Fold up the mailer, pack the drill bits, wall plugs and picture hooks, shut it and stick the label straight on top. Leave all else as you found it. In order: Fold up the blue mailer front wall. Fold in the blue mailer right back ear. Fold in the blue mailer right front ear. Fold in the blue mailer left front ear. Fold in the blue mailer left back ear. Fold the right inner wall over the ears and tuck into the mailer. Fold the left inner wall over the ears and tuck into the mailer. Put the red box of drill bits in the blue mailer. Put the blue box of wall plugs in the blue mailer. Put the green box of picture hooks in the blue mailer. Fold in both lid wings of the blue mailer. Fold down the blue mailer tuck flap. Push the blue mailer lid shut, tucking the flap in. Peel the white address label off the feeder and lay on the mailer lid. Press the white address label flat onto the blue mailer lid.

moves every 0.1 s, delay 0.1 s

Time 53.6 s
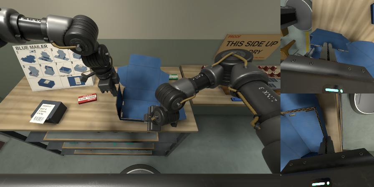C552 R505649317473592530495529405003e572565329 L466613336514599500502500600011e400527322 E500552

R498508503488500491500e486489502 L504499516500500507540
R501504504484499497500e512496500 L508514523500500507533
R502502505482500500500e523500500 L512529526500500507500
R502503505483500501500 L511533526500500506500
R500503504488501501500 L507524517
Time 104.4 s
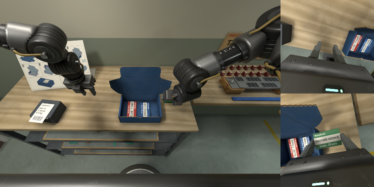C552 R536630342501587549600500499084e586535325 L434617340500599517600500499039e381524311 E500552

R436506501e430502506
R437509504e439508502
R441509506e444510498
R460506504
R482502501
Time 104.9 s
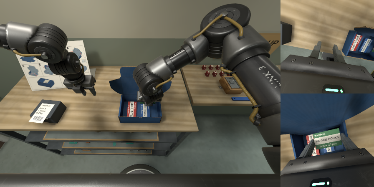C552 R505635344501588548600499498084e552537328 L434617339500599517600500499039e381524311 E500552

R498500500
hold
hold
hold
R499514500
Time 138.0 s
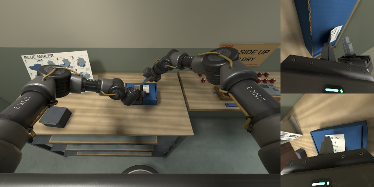C552 R502652393448583518584554497000e566565329 L504653372536566565502429571000e418579326 E500552

R500505500
R500512500
R500516500
R500514500
R500510500
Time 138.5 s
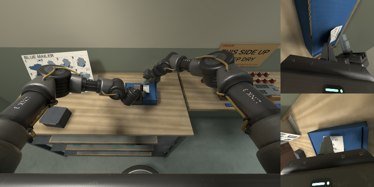C552 R502656393448583518584554497000e565568328 L504653371536566565502429571000e418579326 E500552

R500508500 L500500500500500500516
R500506499
hold
hold
hold
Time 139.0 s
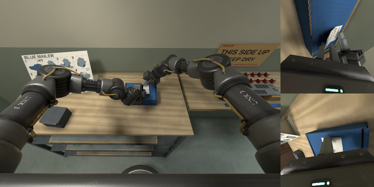C552 R502659393448583519584554497000e563571328 L504653372536566565502429571016e418579326 E500552

L500499499
L499497497
R500499499 L496492493
R500493499 L492486487500500500507
R500491490 L489478481
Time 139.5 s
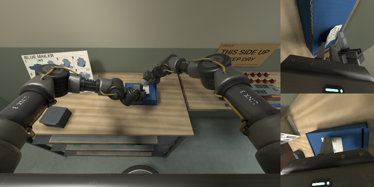C552 R502658393448583518584554497000e563571328 L503651369537566565502429571016e417579326 E500552

R499492476 L490472478500500500525
R499498471e525489500 L492466478e491482502
R500503479 L495460478500500500528e497477504
R501509490500500500500 L495457480e503472505
R500510497 L495457481e509468507
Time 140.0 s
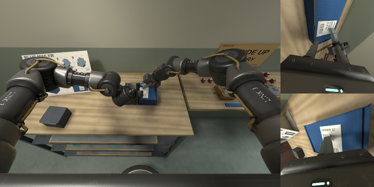C552 R502657384448583519584553497000e572566328 L499635359537566565502429571060e410571327 E500552

R499504499 L496467486500499501500e513472508
R500493499 L498483493
R500490490
R499493477 L500500500500500500500
R498499473
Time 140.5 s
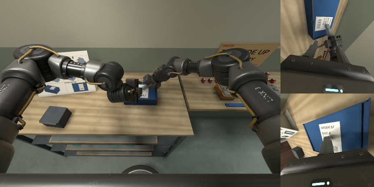C552 R502656380448583519585553497000e574566328 L497624354536566566502429570060e414561329 E500552

R499505479
R500509489
R500511496
R500508500
R500505500
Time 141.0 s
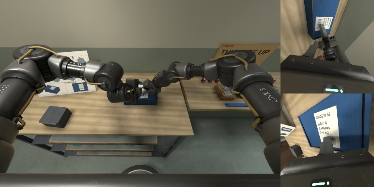C552 R501659373448583519584554497000e579567327 L497624354536566566502429570060e413561329 E500552

hold
hold
R500501500500500500507
R502488499
R507474498500500499526
R519467495
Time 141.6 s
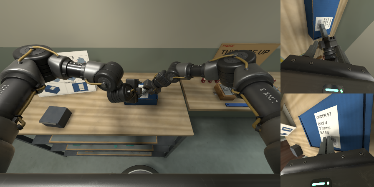C552 R502658373448583519584554497004e580566327 L497624354536566566502429570060e414562328 E500552

R530469491500500500530e533473494
R536472489e538474490
R537474489500500500530
R537475490
R534477490
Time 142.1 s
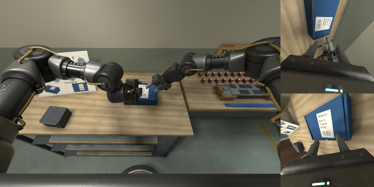C552 R515643369448583519585553497062e595554324 L497624354536566566502429570060e413562329 E500552

R522485493
hold
R501499500
hold
hold
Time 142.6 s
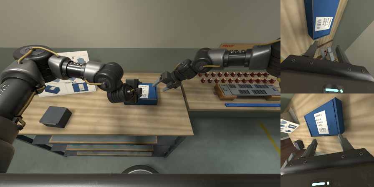C552 R525637366448583519585553497070e605549319 L497624354536566566502429570060e413562329 E500552

hold
hold
hold
R500500500
R500500500
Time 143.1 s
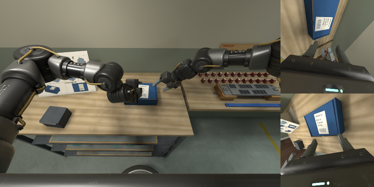C552 R525637366448583519585553497070e605549319 L497624354536566566502429570060e413562329 E500552

hold
hold
hold
hold
hold
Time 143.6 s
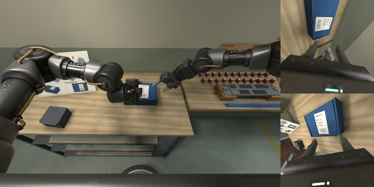C552 R525637366448583519585553497070e605549319 L497625354536566566502429570060e413562328 E500552

hold
hold
hold
hold
hold
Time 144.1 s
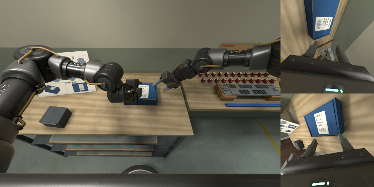C552 R525637366448583519585553497070e605549319 L497625354536566566502429570060e413562329 E500552

done
